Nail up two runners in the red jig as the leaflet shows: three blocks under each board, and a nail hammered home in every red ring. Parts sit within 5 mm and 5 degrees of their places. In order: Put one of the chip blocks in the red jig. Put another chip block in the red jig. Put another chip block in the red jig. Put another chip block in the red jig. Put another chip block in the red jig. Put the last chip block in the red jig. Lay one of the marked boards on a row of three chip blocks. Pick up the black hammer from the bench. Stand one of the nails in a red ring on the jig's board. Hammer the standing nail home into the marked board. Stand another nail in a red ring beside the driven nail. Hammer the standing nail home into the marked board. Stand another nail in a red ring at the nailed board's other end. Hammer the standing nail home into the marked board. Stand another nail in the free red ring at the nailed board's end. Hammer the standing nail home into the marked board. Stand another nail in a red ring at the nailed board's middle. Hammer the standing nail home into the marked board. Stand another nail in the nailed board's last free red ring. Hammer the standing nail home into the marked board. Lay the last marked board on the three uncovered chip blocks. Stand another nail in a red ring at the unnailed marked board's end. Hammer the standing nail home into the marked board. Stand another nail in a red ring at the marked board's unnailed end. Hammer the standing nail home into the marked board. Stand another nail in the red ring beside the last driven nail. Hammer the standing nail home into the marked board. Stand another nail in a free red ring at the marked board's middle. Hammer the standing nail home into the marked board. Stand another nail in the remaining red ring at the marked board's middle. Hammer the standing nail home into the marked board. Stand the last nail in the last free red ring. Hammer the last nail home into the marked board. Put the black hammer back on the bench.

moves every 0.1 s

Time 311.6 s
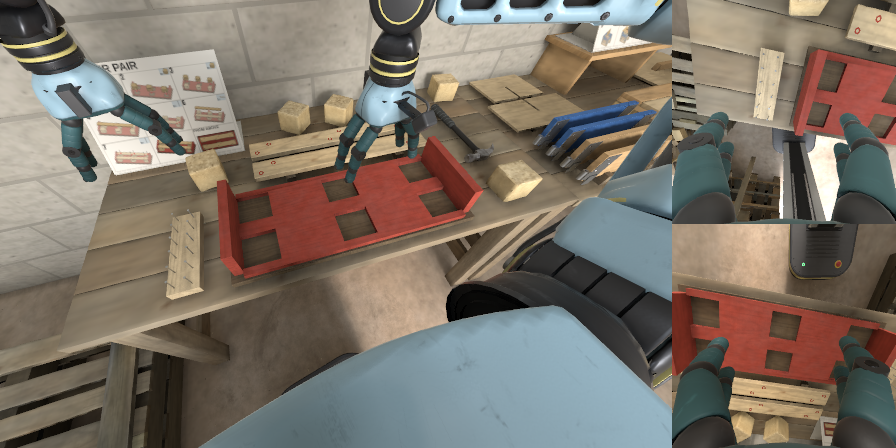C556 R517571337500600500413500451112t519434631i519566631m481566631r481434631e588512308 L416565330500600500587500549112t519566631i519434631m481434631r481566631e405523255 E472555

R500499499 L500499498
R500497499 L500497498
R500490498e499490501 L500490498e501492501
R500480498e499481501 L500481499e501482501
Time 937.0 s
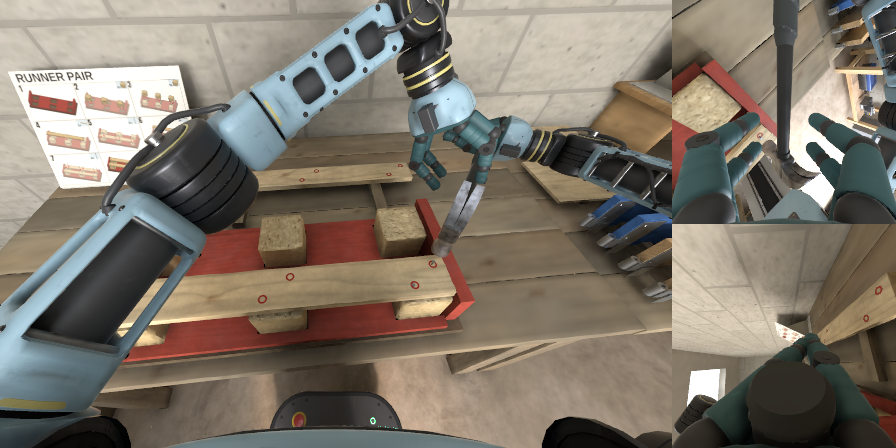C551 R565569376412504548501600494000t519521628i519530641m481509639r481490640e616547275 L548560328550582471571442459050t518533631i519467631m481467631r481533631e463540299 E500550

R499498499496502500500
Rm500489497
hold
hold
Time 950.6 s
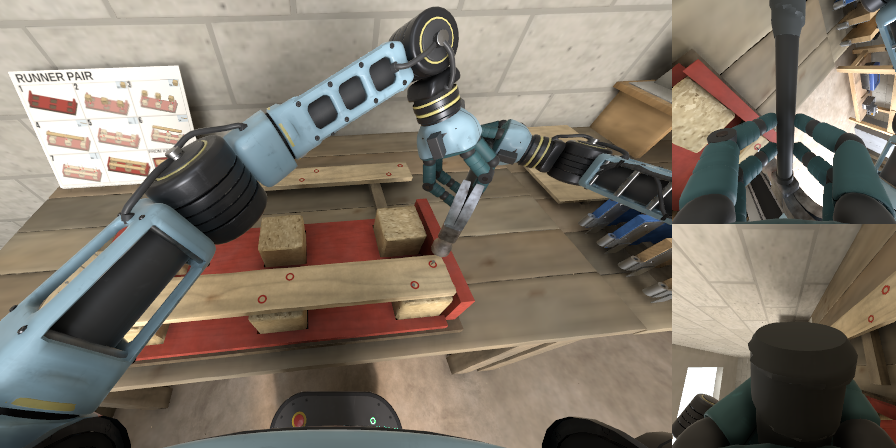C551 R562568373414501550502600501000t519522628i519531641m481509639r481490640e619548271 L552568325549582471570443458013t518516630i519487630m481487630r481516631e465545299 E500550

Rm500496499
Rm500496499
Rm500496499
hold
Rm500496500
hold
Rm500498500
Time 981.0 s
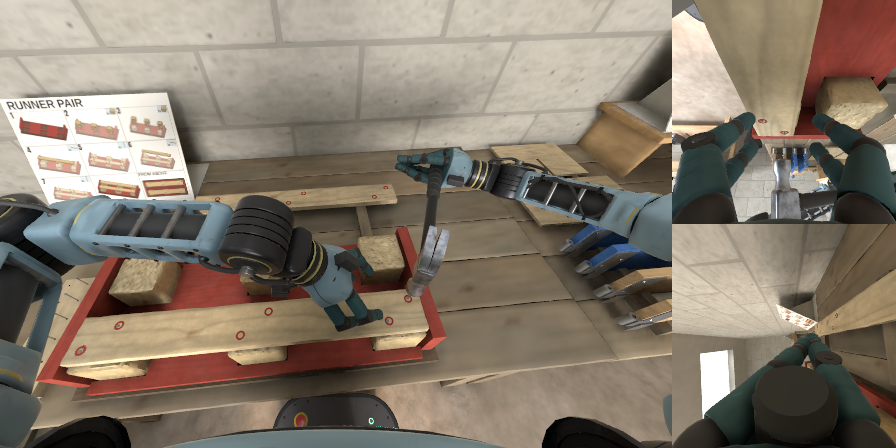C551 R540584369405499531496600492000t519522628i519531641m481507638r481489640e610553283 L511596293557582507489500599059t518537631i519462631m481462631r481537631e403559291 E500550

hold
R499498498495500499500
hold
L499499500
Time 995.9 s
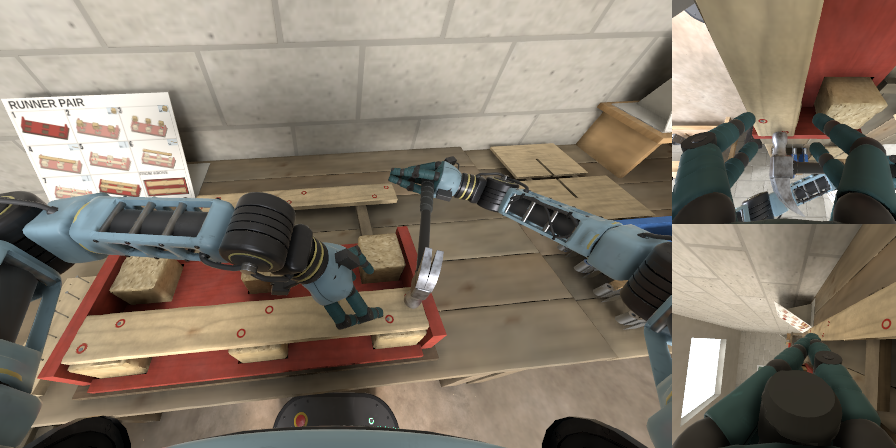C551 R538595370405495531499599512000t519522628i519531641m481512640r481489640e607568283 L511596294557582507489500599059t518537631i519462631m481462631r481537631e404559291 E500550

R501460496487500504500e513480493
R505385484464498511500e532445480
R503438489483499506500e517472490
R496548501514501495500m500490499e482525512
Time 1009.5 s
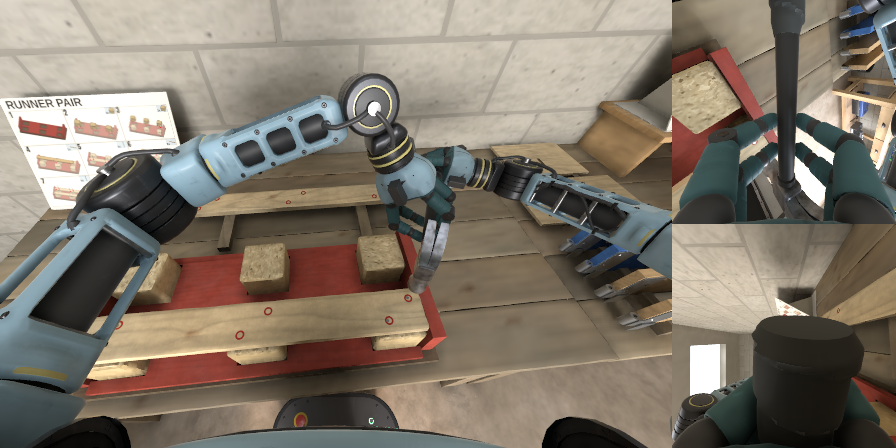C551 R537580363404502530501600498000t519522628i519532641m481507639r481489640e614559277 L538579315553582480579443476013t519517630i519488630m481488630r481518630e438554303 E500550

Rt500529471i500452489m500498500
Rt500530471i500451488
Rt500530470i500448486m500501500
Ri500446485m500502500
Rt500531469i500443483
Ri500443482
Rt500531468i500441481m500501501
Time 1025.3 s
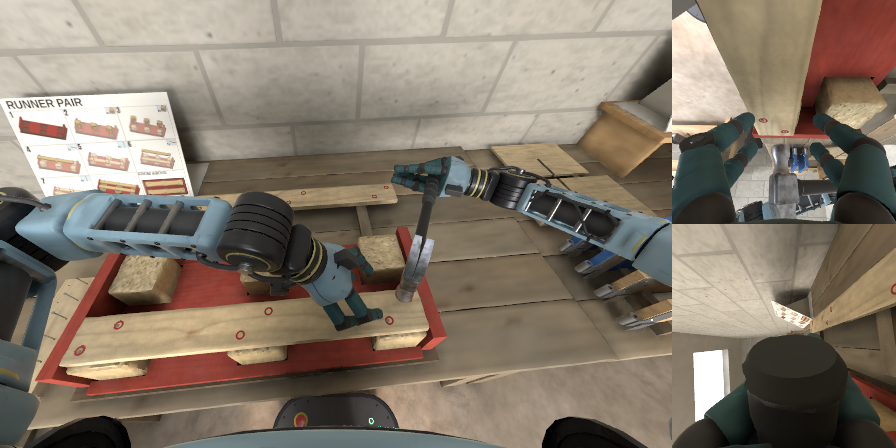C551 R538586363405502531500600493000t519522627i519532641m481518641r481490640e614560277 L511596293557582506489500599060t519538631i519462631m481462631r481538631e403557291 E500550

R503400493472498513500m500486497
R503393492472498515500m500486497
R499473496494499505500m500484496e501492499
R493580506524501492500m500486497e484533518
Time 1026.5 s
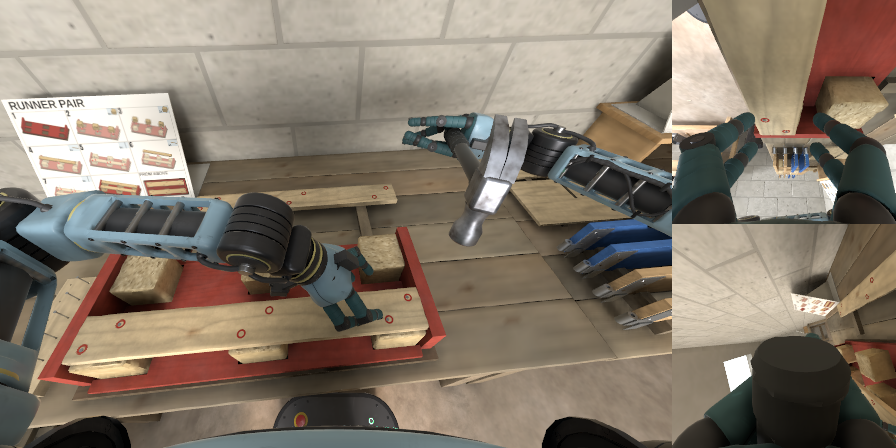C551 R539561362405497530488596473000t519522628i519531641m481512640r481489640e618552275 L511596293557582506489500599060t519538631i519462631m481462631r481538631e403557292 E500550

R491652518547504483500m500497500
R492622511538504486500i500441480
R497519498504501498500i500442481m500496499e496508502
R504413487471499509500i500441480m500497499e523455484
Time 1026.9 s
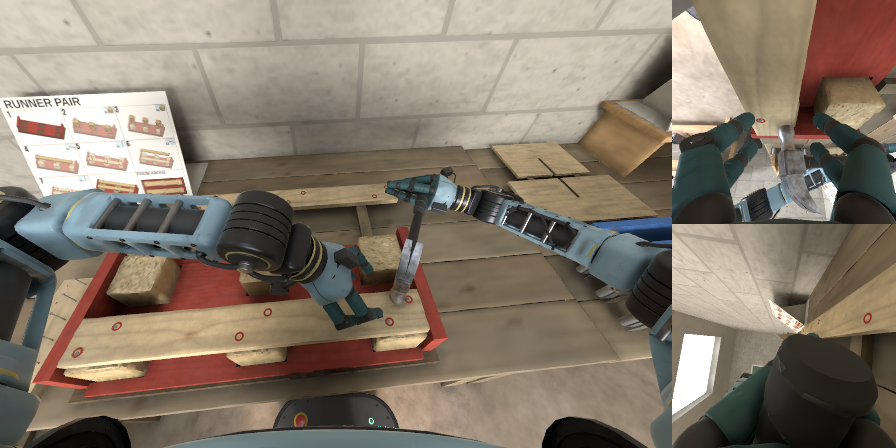C551 R536598365405497531501599511000t519522628i519531641m481511640r481488640e609568279 L511595292557582506489501599060t519538631i519462631m481462631r481538631e403557290 E500550

R508347481453496516500i500442481m500499500e531429475
R507377484460497513500i500442480
R500477496490499502500i500442481m500493499
R494585509524502490500i500442480m500493499
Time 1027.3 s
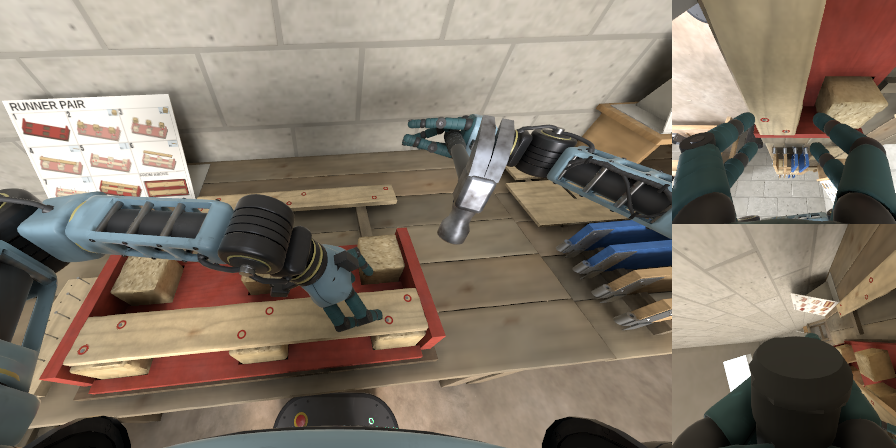C551 R539560362405497530488595472000t519522628i519531641m481516641r481489640e617552275 L511596293557582506489500599060t519538631i519462631m481462631r481538631e403558292 E500550

R491651517546504483500i500442481e467570528
R492623512538504487500i500442480m500496499e469558522
R497519499504502498500i500442481e497507503
R503412488472499509500i500442480m500495499e523457484
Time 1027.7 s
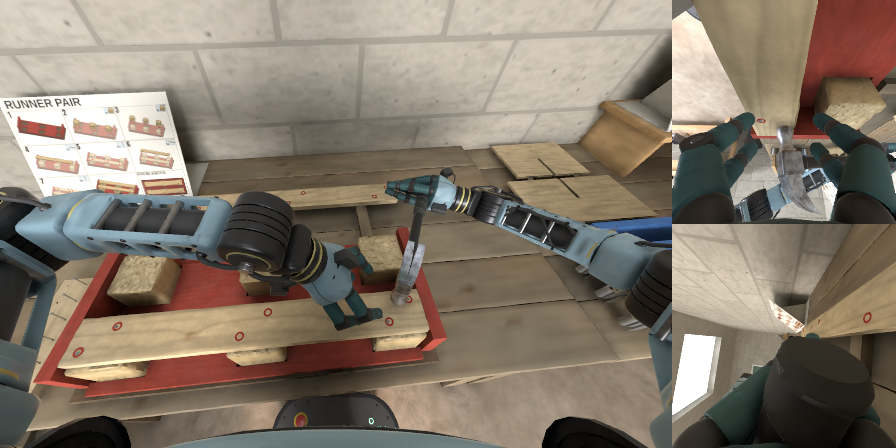C551 R536598365405497531500599511000t519522628i519531641m481511640r481488640e609568280 L511596292557582506489501599060t519538631i519462631m481462631r481538631e403557290 E500550

R508347481453496515500i500442481m500499500e532429475
R507377484461496513500i500442480
R501478495489499502500i500457490m500494499
R494585508523502491500i500454489m500493499
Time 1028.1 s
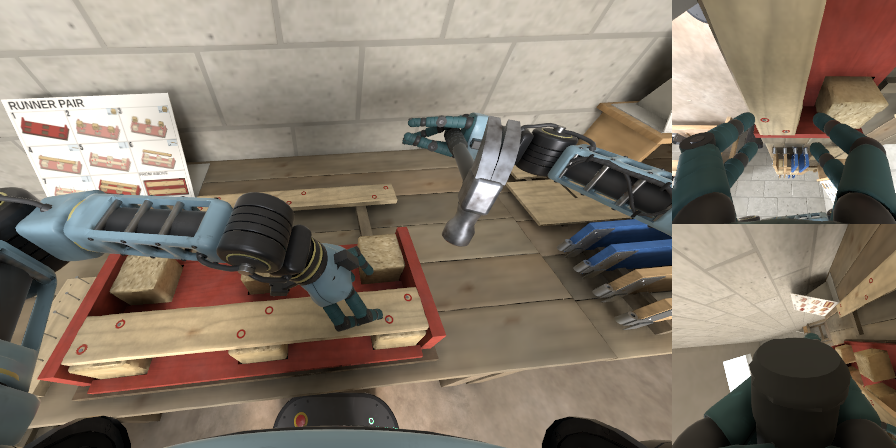C551 R539561362405497530489596473000t519522628i519531641m481514640r481489640e618552275 L511596293557582506489500599060t519538631i519462631m481462631r481538631e403557292 E500550

R490651517546504483500i500452488m500495499e466570530
R492626513537504486500i500448486m500494499e467559525
R499531503501502496500i500446486m500491498e493508506
R506456495476500503500i500443483m500496499
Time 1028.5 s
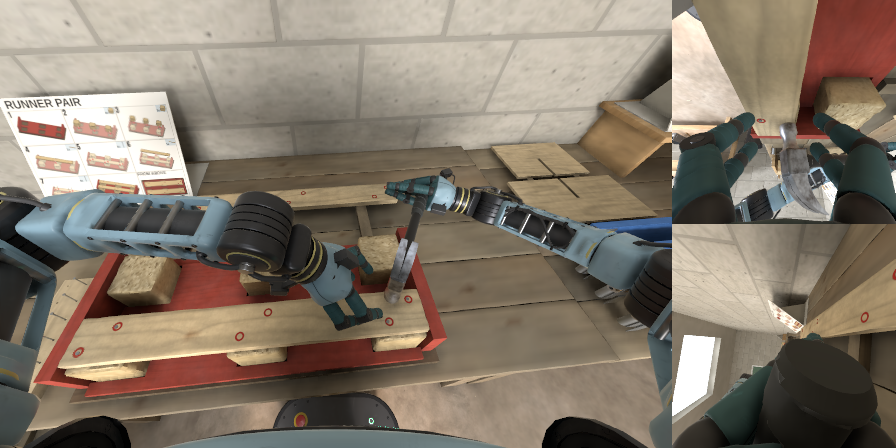C551 R536600365405498532501600509000t519523627i519533641m481509640r481488640e609569280 L511596293557582506489501599060t519538631i519462631m481462631r481538631e403557290 E500550

R506444493477499504500i500442482m500501500
R503470496487499502500i500441481
Rm500497500
Rt500533463i500441480
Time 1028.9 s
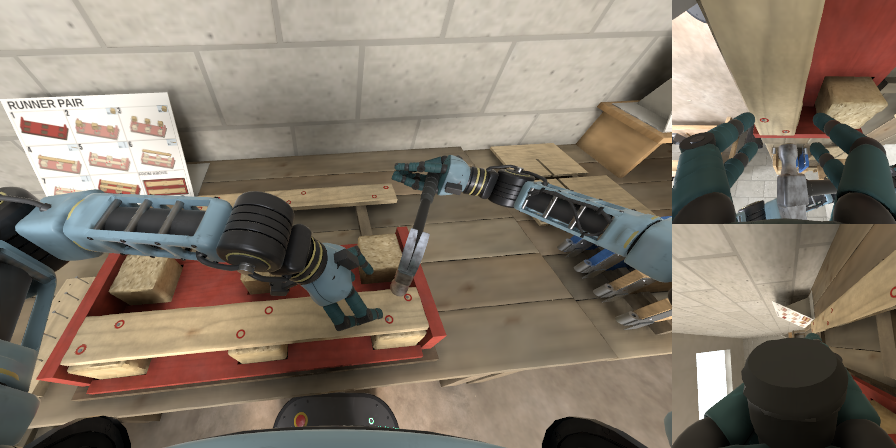C551 R538586365405501531498600491000t519522627i519532641m481518641r481489640e613561279 L511596293557582506489500599060t519538631i519462631m481462631r481538631e403557291 E500550

Rt500533464i500441481m500494499
R498475496494500504500i500441480m500489498
R497428493489499511500t500533463i500441481m500488498
R493437494496499511500t500533464i500441480
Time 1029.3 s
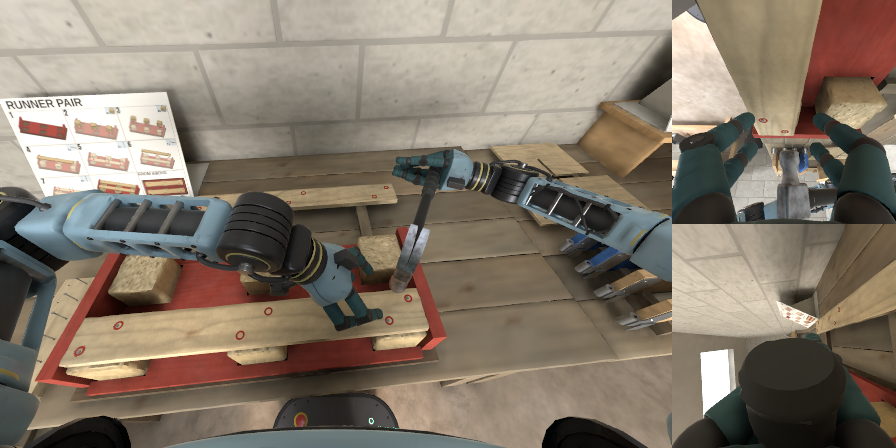C551 R538578365405497531494599490000t519522628i519531641m481519641r481489640e614559277 L511596293557582506489500599060t519538631i519462631m481462631r481538631e403557291 E500550

R490522503518501500500t500533463i500442481m500488498e488519510
R489599509534503491500t500533464i500441480m500489498e469549523
R493597509529503490500t500533463i500441481m500490498
R498525502506501498500t500533464i500441480m500490498
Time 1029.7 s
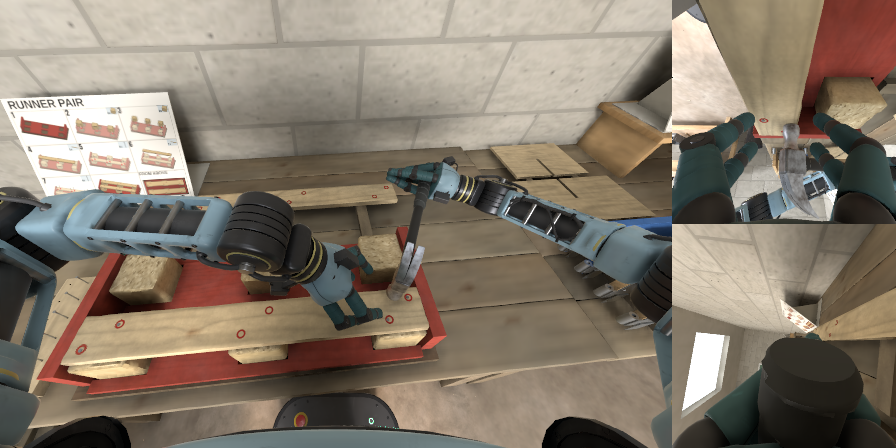C551 R535594367405491530496598518000t519522627i519531641m481507639r481489640e608569282 L511596293557582506489500599060t519538631i519462631m481462631r481538631e403557291 E500550

R504425491475498508500i500441481m500499500
R506390486466497511500t500533463i500441480m500505501e529448479
R501471495492500502500i500441481m500503501e507486496
R495572505521502491500t500534463i500442480m500497500e477533517
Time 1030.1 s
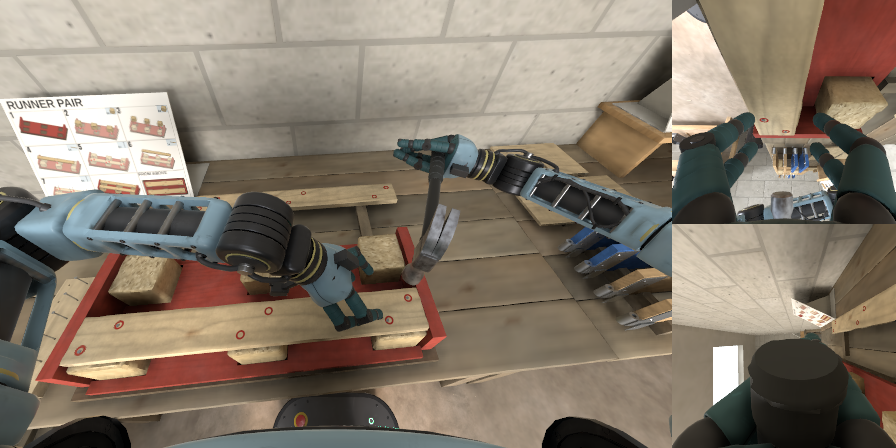C551 R537572365405491531489599496000t519522628i519531641m481512640r481489640e614559278 L511595293557582506489500599060t519538631i519462631m481462631r481538631e403557292 E500550

R493600510528503489500i500442481m500498500
R497545505512501495500i500441480
R503443494481499506500i500442481m500501500
R506384485465497512500t500533464i500441480m500500499e530445480
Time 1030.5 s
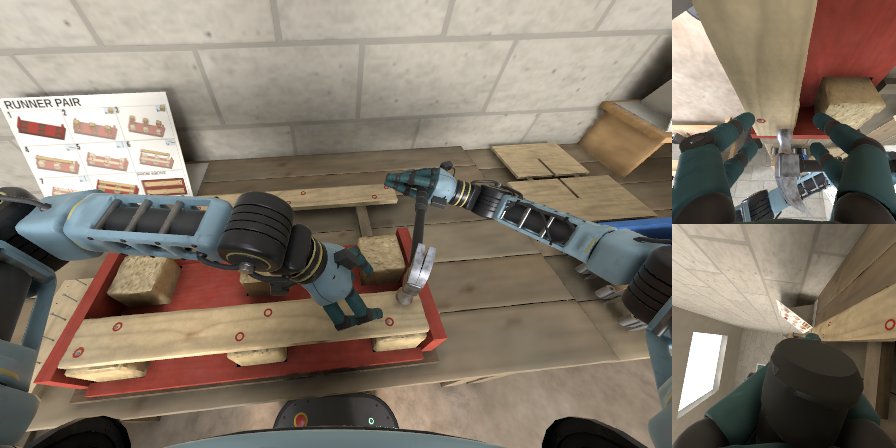C551 R535590366405492530495599511000t519522628i519531641m481510640r481489640e609567280 L511596292557582506489501599060t519538631i519462631m481462631r481538631e403557290 E500550

R502449492487500505500i500442481m500497499e513476492
R495557503517502493500i500442480m500492499e481527514
R493603510528503488500t500534463i500442481m500495499e470549520
R496564507517502493500t500533464i500441480m500499500e481531511
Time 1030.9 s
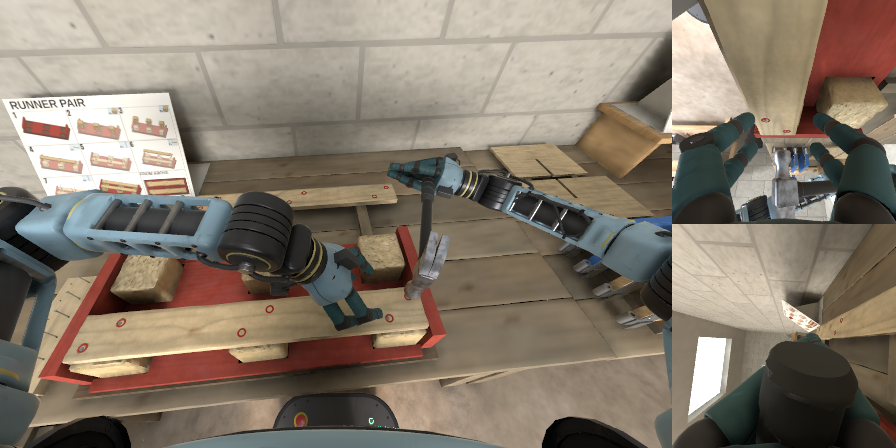C551 R536591367405492530496599514000t519522628i519531641m481511640r481489640e608568283 L511596293557582506489500599060t519538631i519462631m481462631r481538631e403557292 E500550

R502462496488500504500i500442481e512481493
R506384486465497512500i500441480e530446480
R504428490481499507500t500533463i500442481e518468489
R496537502513501495500t500534463i500446484m500495499e486520510
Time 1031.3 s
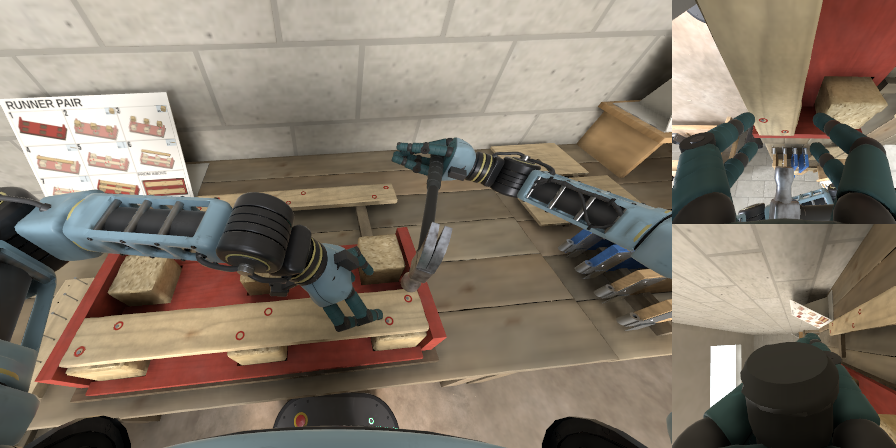C551 R537571365405491531489599495000t519522628i519531641m481516641r481489640e614558278 L511596293557582506489500599060t519538631i519462631m481462631r481538631e403557291 E500550

R492599509528503489500i500449486m500494499e470547521
R494576508i500446484
R500481499494501502500t500533463i500444483m500499500
R506392488467498511500i500441481
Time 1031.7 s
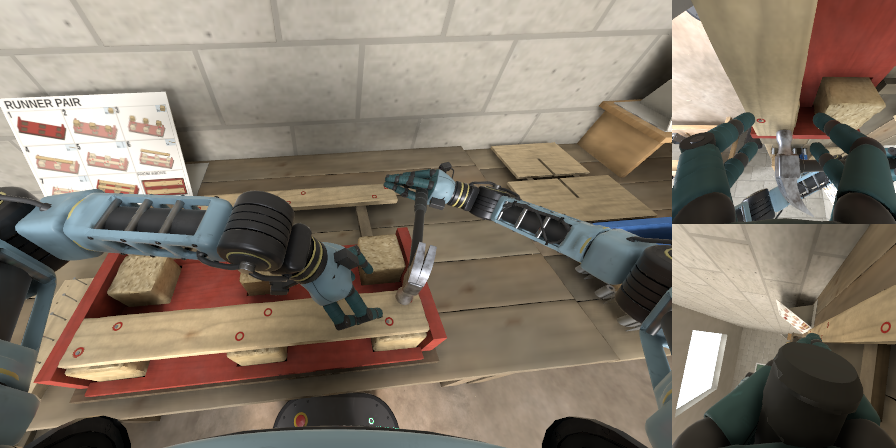C551 R535594367405492530496599514000t519522627i519532641m481510640r481488640e608568281 L511596293557582506489501599060t519538631i519462631m481462631r481538631e403557290 E500550

R505412488475498508500e523459485
R498518499507501498500i500446484e492509507
R493594508527503489500t500534462i500460492e471545521
R494586509525502491500i500457490m500497499e473542517
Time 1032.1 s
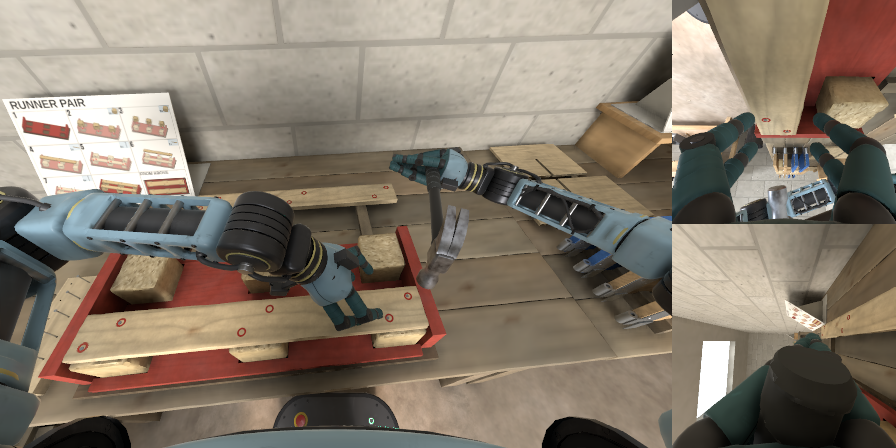C551 R536587368405492530495599510000t519523627i519532641m481511640r481489640e610566283 L511595293557582506489500599060t519538631i519462631m481462631r481538631e403557292 E500550

R499502501500501500500i500454490e499502502
R505405490471499510500i500449488e527454482
R506400487471499510500i500447487e527453482
R500498497502501499500i500444485e499501501
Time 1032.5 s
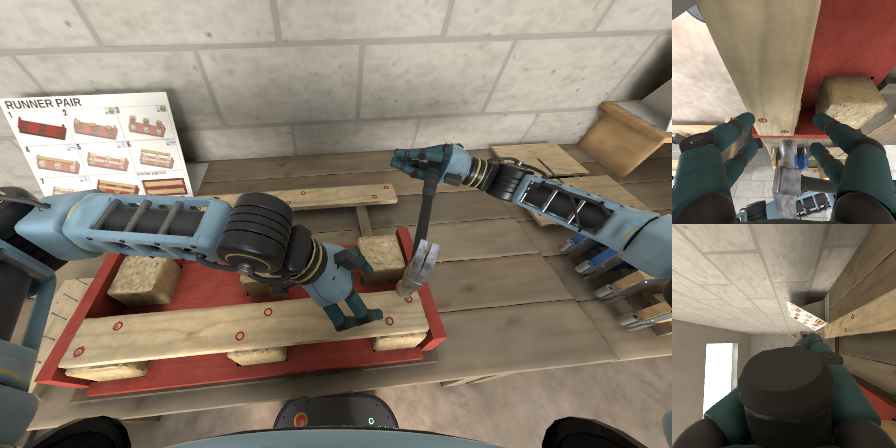C551 R537573366405491531489599498000t519523627i519533641m481517640r481489640e613559278 L511596293557582506489500599060t519538631i519462631m481462631r481538631e403557291 E500550

R493586507524502490500i500452489m500496500e472542520
R493593510526502490500i500449487m500497500e470546520
R498515502503501499500i500447486e495508505
R505411490472498509500i500444484e525458484
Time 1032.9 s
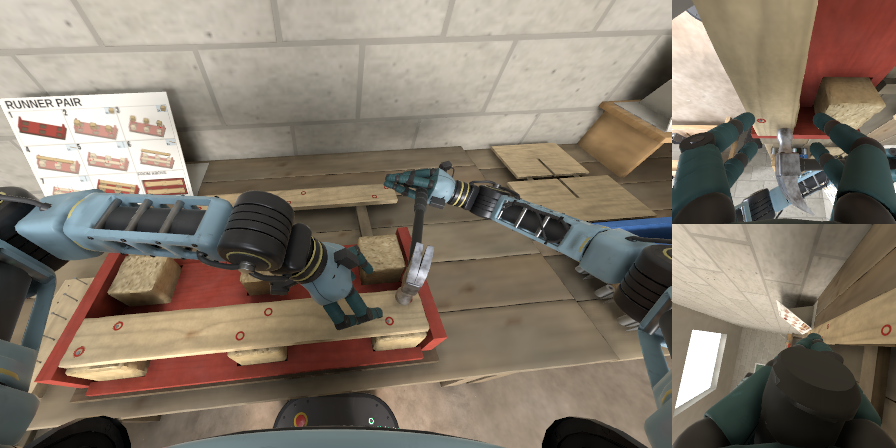C551 R535595368405492530496599516000t519523627i519533641m481511640r481489640e607569282 L511596293557582506489501599060t519538631i519462631m481462631r481538631e403557290 E500550

R506399487470498510500i500442483m500499500e527452483
R500495496501500499500i500441482m500500499e499499502
R494584506524502490500i500460493m500494499e473540519
R493593510526503490500i500457491m500496499e471546519
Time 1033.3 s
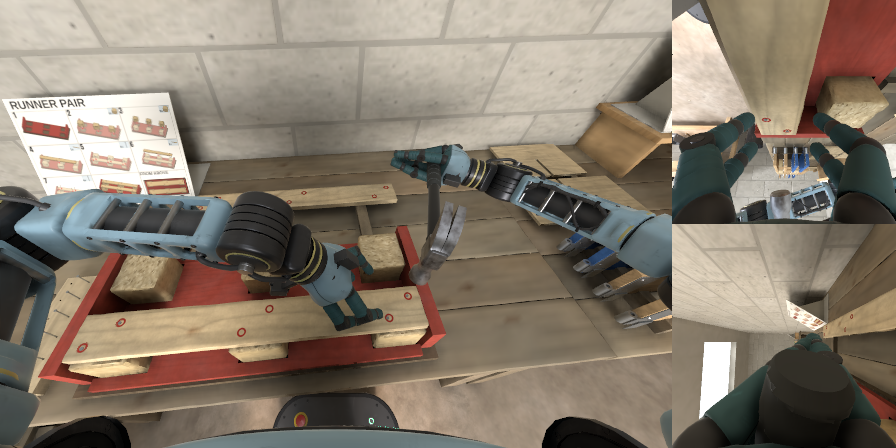C551 R536585368405492530495599509000t519523627i519533641m481512640r481489640e610564283 L511595293557582507489500599060t519538631i519462631m481462631r481538631e403557292 E500550

R498537503506502496500i500455491m500498500e491515505
R506478491479500500500i500451490m500499500e515478492
R510456486470499501500i500447488
R508465489477499501500i500445486
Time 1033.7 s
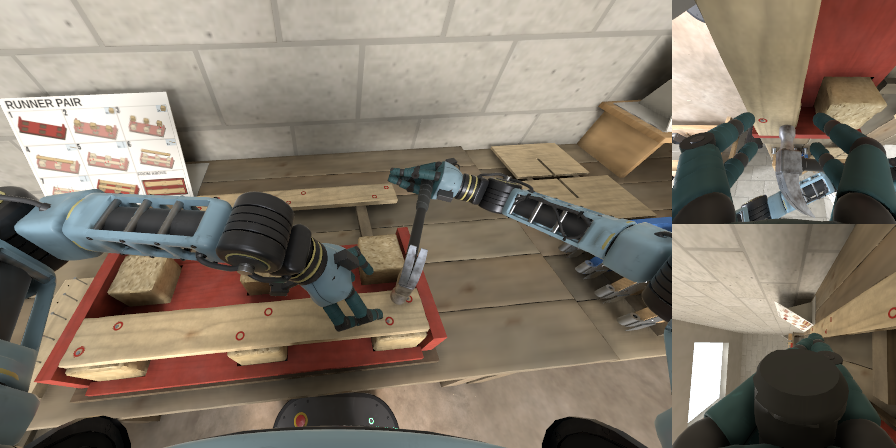C551 R537589366405498531497600500000t519524627i519534641m481515640r481489640e611563280 L511596293557582506489500599060t519538631i519462631m481462631r481538631e403557291 E500550

Ri500443485m500495499
Ri500441483m500495499
R499499500496500500500i500440482m500494499
Rm500494499
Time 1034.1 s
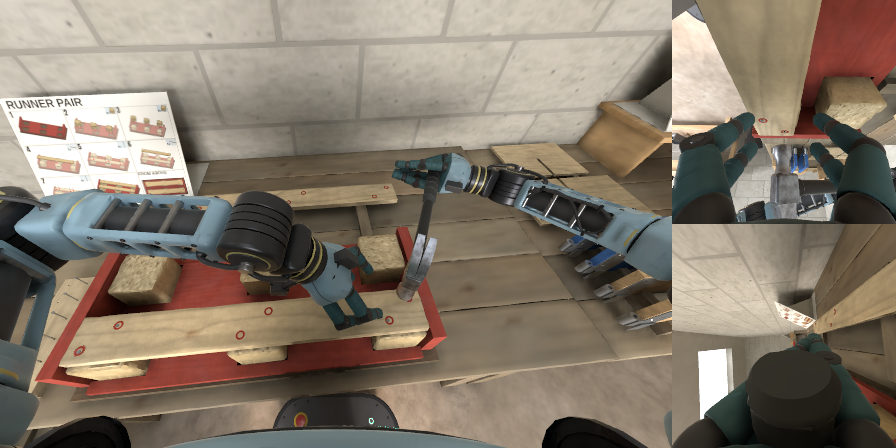C551 R538585365405499531497600493000t519523627i519533641m481517640r481489640e613561279 L511596293557582506489501599060t519538631i519462631m481462631r481538631e403557291 E500550

Ri500440481m500493499
Rm500492499
R499479498492499503500m500491499
R499440497486498508500
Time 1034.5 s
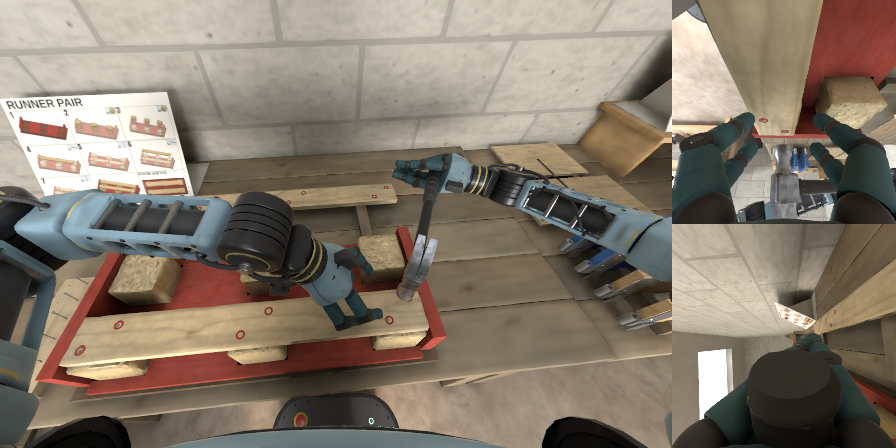C551 R538584365405499531496600493000t519523627i519532641m481518641r481489640e613560278 L511595293557582506489500599060t519538631i519462631m481462631r481538631e403557291 E500550

R497451498493498507500m500489498
R493534504516500497500m500484497e485520514
R490605508533503488500m500484497e469551523
R492600508529503489500e470548519
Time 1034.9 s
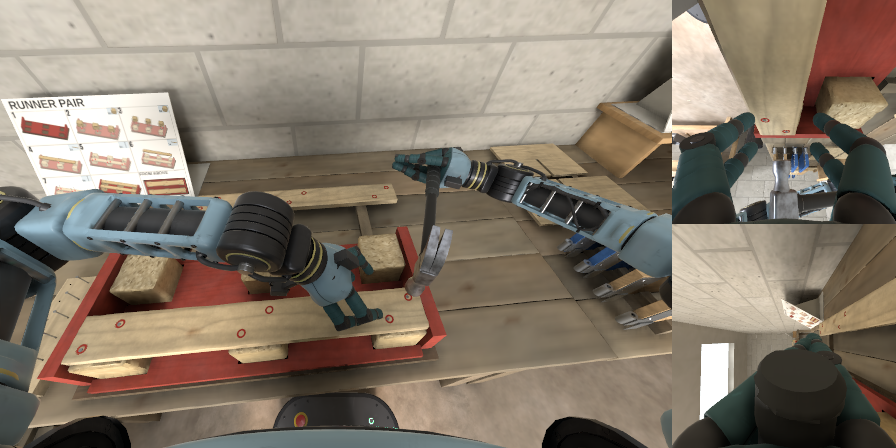C551 R537587367405495530497600507000t519523627i519532641m481509639r481489640e610564282 L511595293557582506489500599060t519538631i519462631m481462631r481538631e403557292 E500550

R498524501505502498500e494510504
R505420491474499508500m500501500
R507396488469498510500m500508502
R500484496497500500500m500506501
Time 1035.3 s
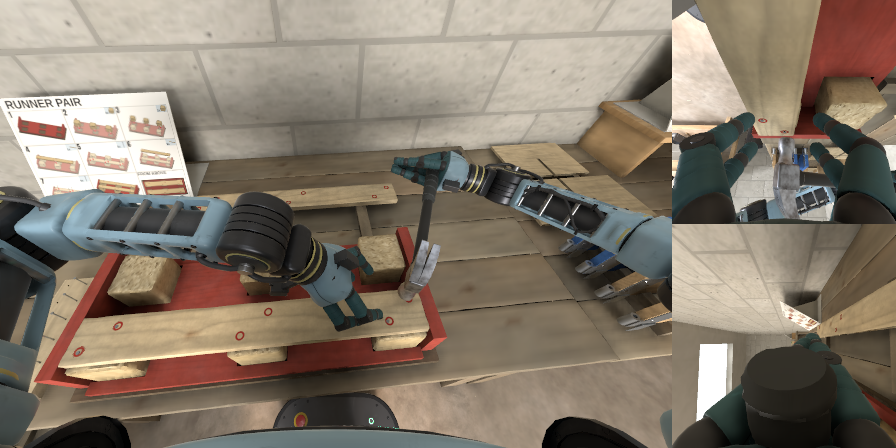C551 R538578366405494531493600497000t519522628i519531641m481514640r481489640e613560279 L511596293557582506489500599060t519538631i519462631m481462631r481538631e403557291 E500550

R493578505522502491500i500460492e474539518
R493596508527502490500i500457491e470546520
R498527503507501497500i500454490e492512505
R505421493475499508500i500449488e523460486
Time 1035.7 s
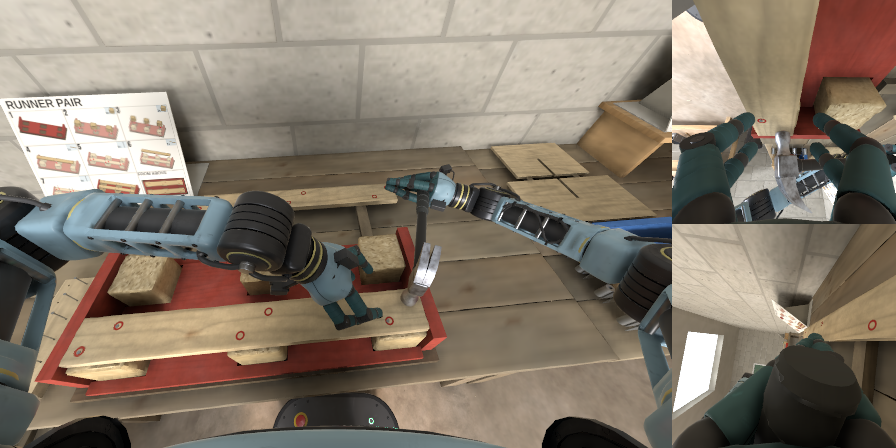C551 R536598368405495530499599514000t519524626i519534641m481510640r481487640e606569282 L511596293557582506489501599060t519538631i519462631m481462631r481538631e403557290 E500550

R506396487469498510500i500448487
R500484495498500500500i500444485
R493578504523502491500i500444484m500496500e474541518
R493596509527503490500i500441482m500495499e470547520
